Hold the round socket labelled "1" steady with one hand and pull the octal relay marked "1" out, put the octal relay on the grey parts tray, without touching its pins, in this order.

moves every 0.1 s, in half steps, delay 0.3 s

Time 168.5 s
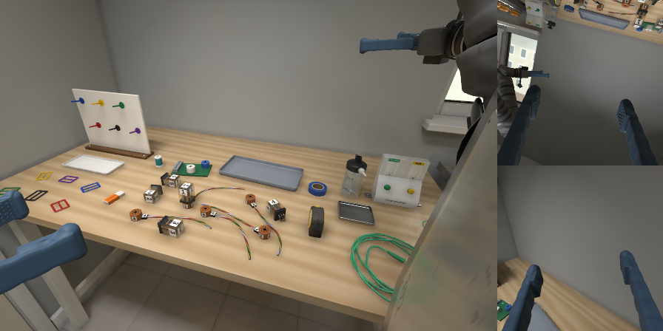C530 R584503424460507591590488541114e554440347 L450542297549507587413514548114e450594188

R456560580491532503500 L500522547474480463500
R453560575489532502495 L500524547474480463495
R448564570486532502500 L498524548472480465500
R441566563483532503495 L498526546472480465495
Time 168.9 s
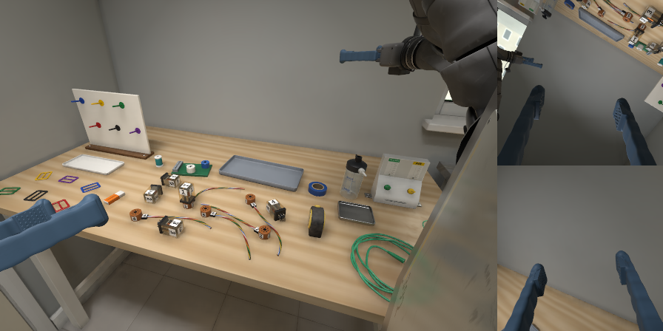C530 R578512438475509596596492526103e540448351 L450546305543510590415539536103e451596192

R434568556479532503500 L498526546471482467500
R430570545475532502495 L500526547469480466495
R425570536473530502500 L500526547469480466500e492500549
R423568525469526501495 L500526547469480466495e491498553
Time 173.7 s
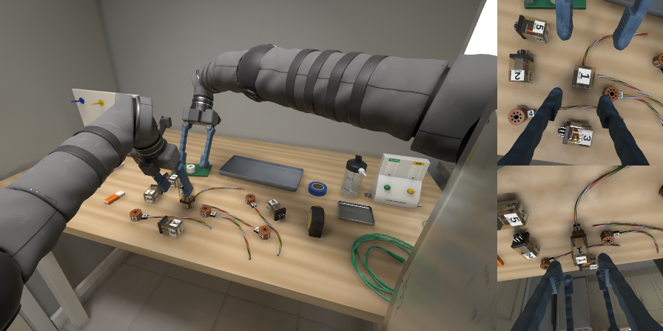C530 R458588404486585449596500473053e508516367 L453596384511591539596500473053e440548276

R495532481 L507564528
R493532481 L507550521
R495532481 L504536515
R495532481 L502524511502500500460
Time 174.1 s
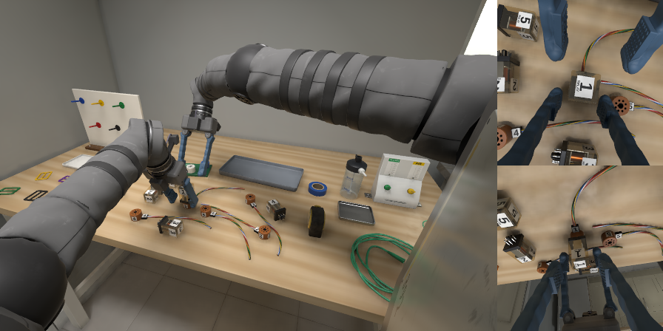C530 R458593401485585449596500473053e503515362 L455610390512592539596500472053e447551280

R495530481 L503514507500500500460
R494528485 L501510504500500500460
R496524489 L501510504500500500490
R496520489 L502510502500500500469
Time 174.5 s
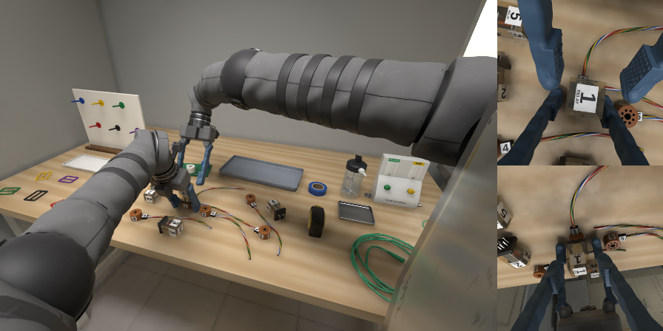C530 R457598397485585449596500473053e501517359 L455615392511591539596500473053e452552283

R495516491
R497514493
hold
hold
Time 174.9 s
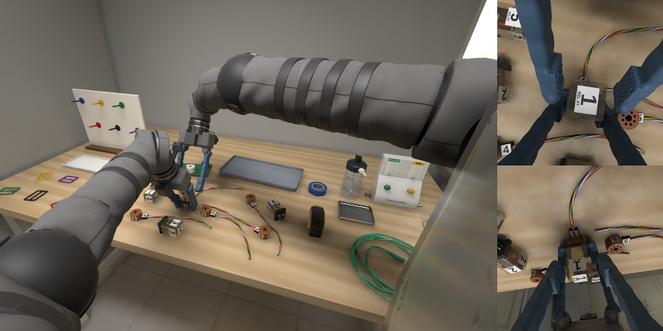C530 R456602395485585449596500473053e499519357 L455615392511591539596500472038e453551284

hold
R500500500500500500460
R500500500500500500460
R500500500500500500460
hold
R500502500500500500460
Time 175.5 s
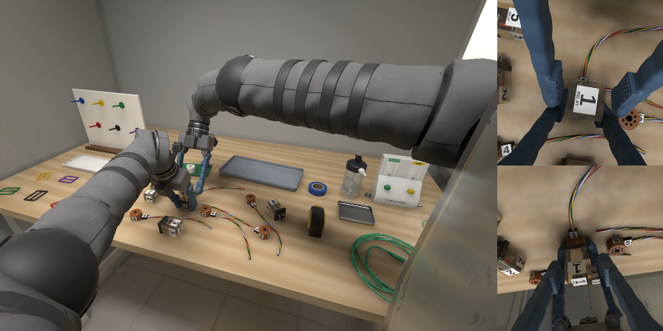C530 R456603394485585449596500473053e499520356 L455615392511591539596500472030e453551284

R502502500500500500490
R502502500500500500490
R502502500500500500490
hold
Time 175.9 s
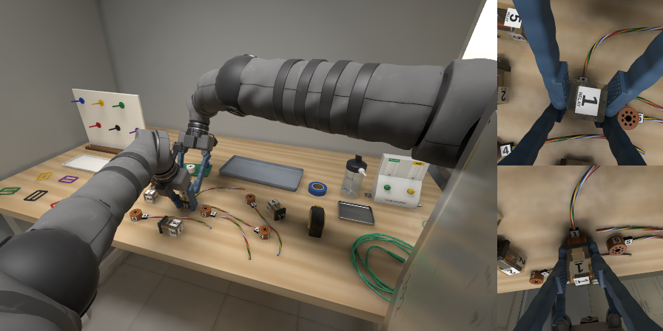C530 R456603394485585449596500473033e499519356 L455615392511591539596500472030e453551284

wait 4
R502500500
R502496500 L502512500
R502492500 L502516500
R502488500 L502518500
R500482500
R498476500498500500500
R498468500 L496516497
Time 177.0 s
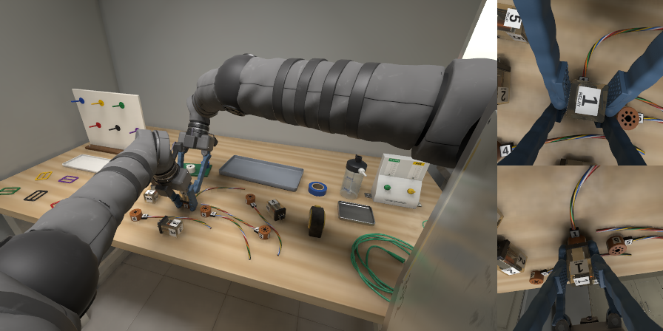C530 R456603394485585450596501472033e498519356 L455615393511591539596500472030e453551284

R496460499 L496514497
R496458499 L497508495
R498468500 L496502497
R500484500
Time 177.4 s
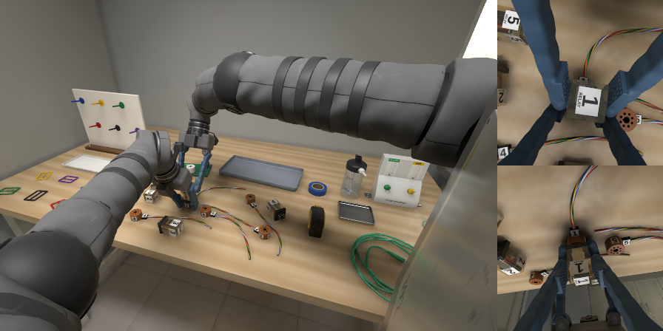C530 R457603394486586450596500472033e498518355 L456615393512591540596500472030e453552284

hold
hold
hold
L500500500
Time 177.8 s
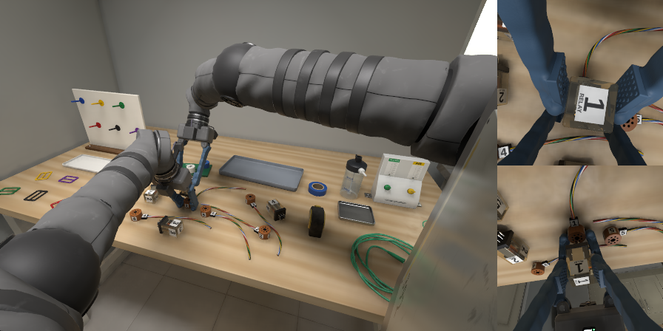C530 R456596394485585449596500472033e498515355 L456615393511591539596500472030e453551284

R500500500
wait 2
R508478515506498501500 L500500500500500500520
R519458534511496504500
R536450553525492508500
R550462561535488510500
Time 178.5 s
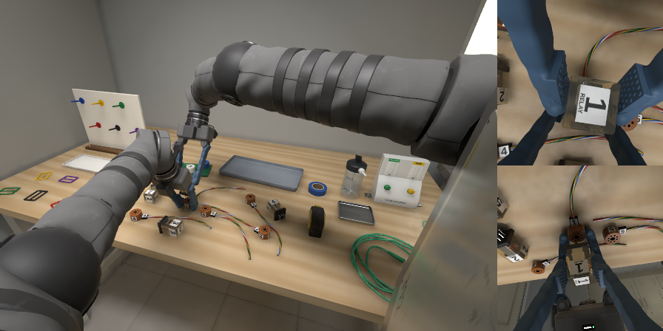C530 R456596394485585449596500472033e498514355 L456615393511591539596500472030e453551284

R564478568541484511500
R575492574543484511500 L500498498
R582502577544484514500 L495482491
R584508577544484514500 L491462480
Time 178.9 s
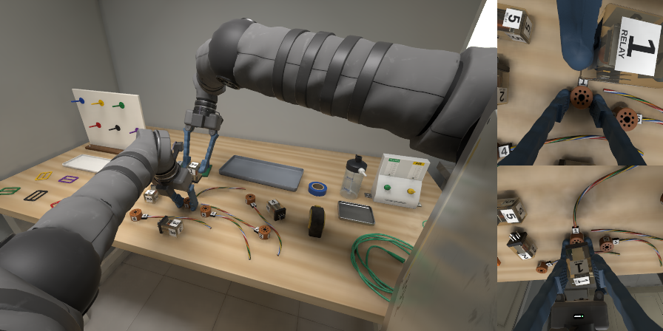C530 R461589402483590459597508477033e497507352 L456615393511592539596500472030e453551284

R583508573547482512500e498470486 L488440465
R581506571547482510500e500472488 L488428451
R576506566547484508500e498476487 L485420435
R569504562548486506500 L481420422
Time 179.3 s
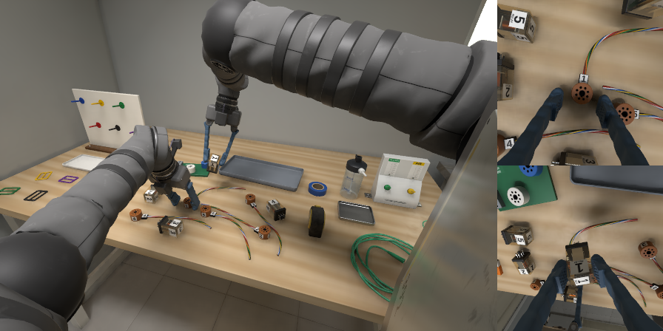C530 R476589416477596483597522491033e496500348 L455612391511591539596500473051e450551282

R561506557548486504500 L480428413
R556506552548488502500 L481440411
R550508549549488500500 L483456418
R545510544549488500500 L486470429
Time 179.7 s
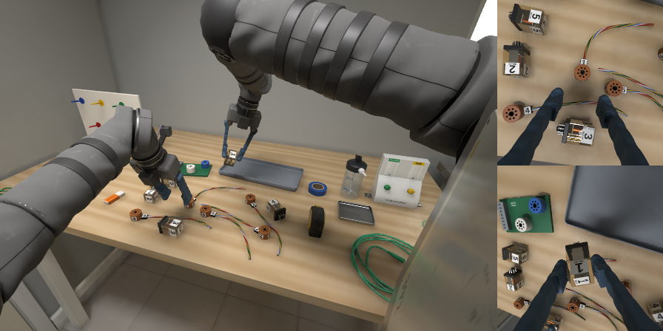C530 R488590428472596507596527508033e496496347 L452598380510591540596501473051e438549273

R542514542549490498500 L490484454
R538518537549490498500
R533520534549492498500
R531522534549492498500 L500500498
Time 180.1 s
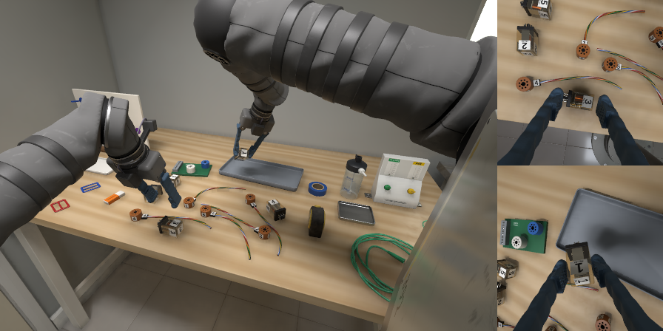C530 R496591435470591529595525521033e494497344 L450591368511591540596501473051e427548262

R526524529549492498500e478584476
R522526526549492498500e480600474
R519530521551490499500e483610469
R515532519549490498500e490610474
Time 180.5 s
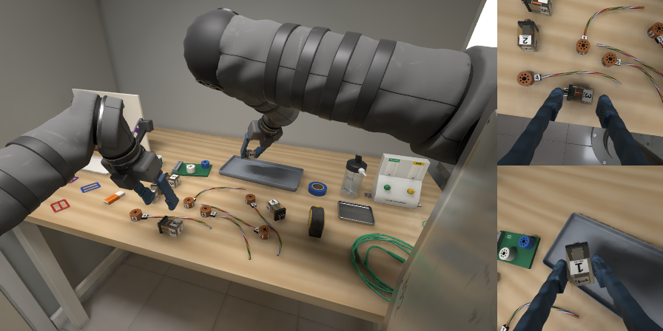C530 R502595441468580551593517532033e491505340 L449590365511591539596500472051e425548259

R510540512541492499500e497600479
R509542510530496501500e502584486
R503532505
R502518502
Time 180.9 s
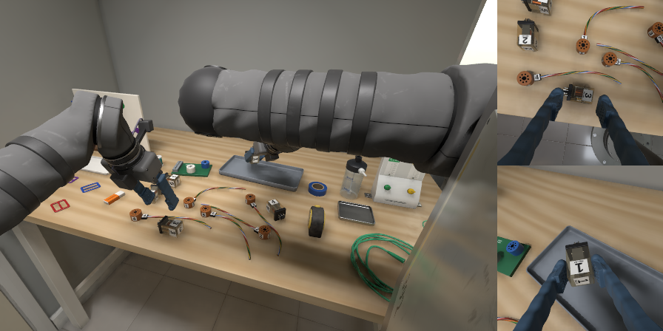C530 R506601446465561571591504541033e488522336 L449590365511592539596500472051e425548259

hold
hold
hold
hold
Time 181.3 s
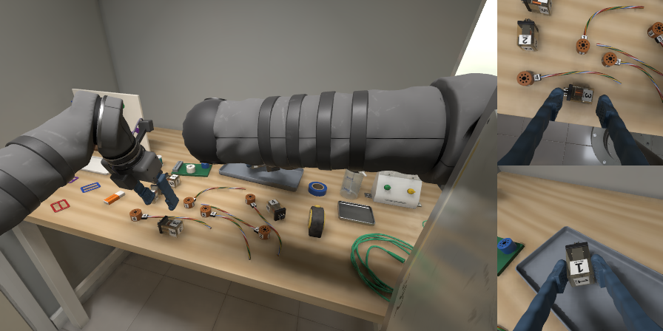C530 R506605447464553577591500542033e489533335 L449590365511591539596500472051e425548259

R500502500
R500506500
R500510500
R500514500
R500514500
R500514500
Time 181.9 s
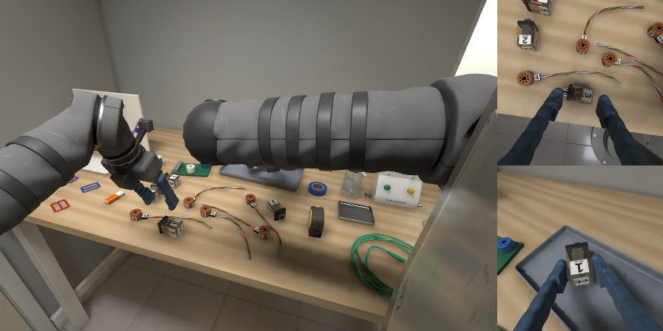C530 R506606447464553577591501542033e489533335 L449590365511591539596500472051e425548259

R500514500
R500514500
R500514500
R500512500
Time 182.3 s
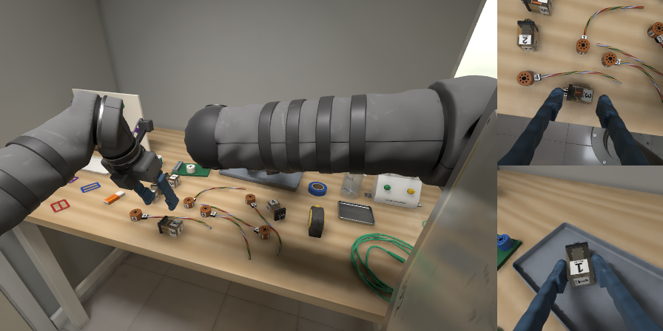C530 R506609447464553577591501542033e489535335 L449590365511591539596500472051e425548259

R500510500
R500510500
R500510500
R500510498
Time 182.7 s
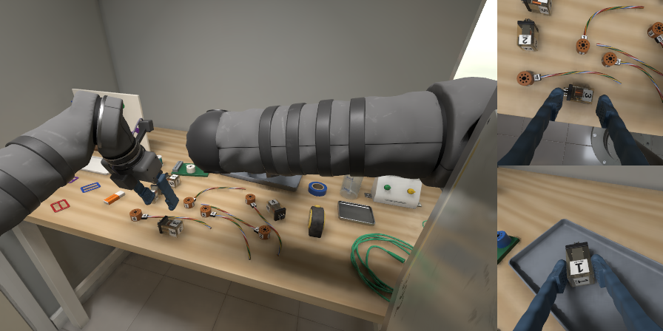C530 R506611447464553577591501542033e489537335 L449590365511591539596500472051e425548259

R500500500
hold
hold
hold
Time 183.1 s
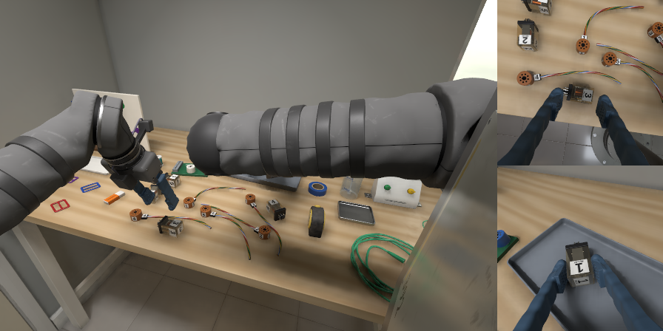C530 R506612447464553577591500542033e490538335 L449590364511591539596500472051e425548259

hold
hold
R500500498500500500520
hold
hold
R500500500
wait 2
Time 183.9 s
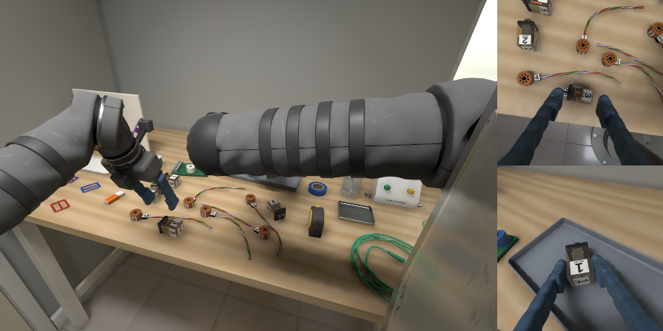C530 R506612446464553577591501542034e490538335 L449590365511591539596500472051e425548259

R503494496
R509474483e492466499
R516450466e487426502
R523424449e487386504
R527410438e489366502
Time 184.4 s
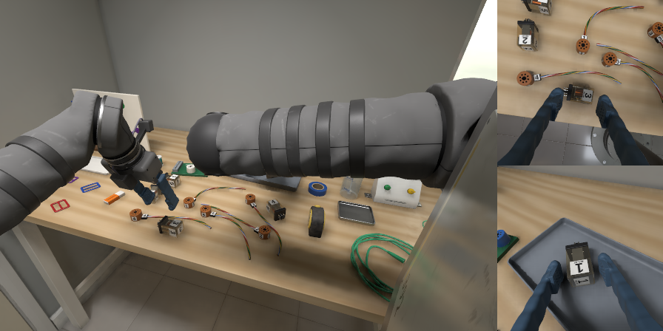C530 R506611446464553577591501542054e490538334 L449590365511591539596500472051e425548259

R527406434e496362497
R522418441e503380496
R515448462e505422497
R507474481e504460501
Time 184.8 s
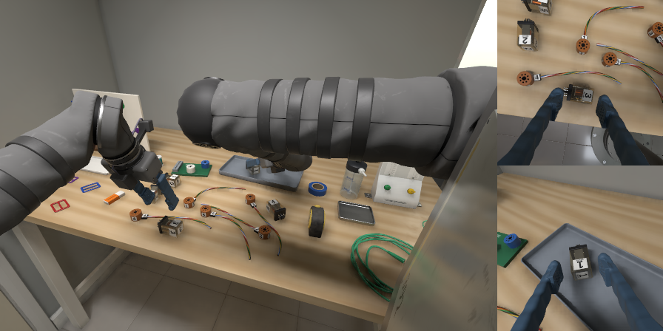C530 R510600439464553577591500542054e487523334 L449590365511592539596500472051e425548259

Re502486502
hold
hold
hold
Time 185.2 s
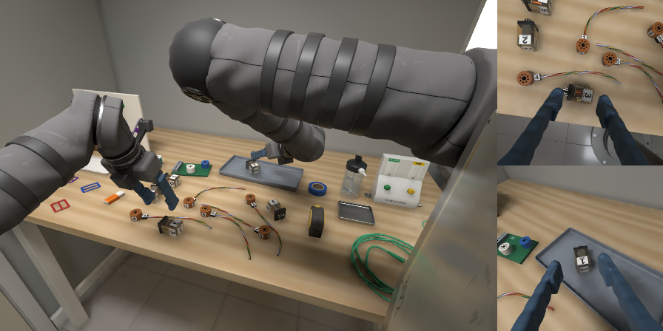C530 R513590432464553577591500542054e488507334 L449590365511591539596500472051e425548259

hold
hold
hold
hold
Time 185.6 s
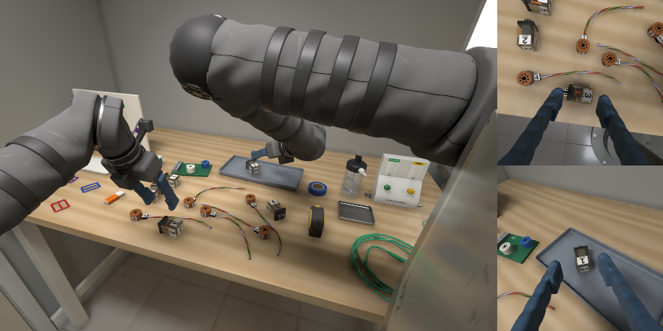C530 R513590431464553577591501542054e488507334 L449590365511591539596500472051e425548259

hold
hold
hold
hold
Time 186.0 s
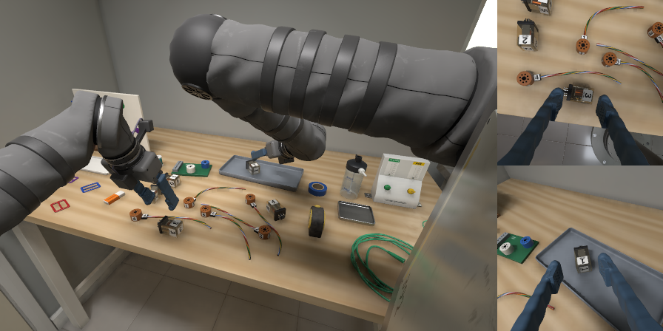C530 R513589431464553577591501542054e488507334 L449590365511591539596500472051e425548259

done
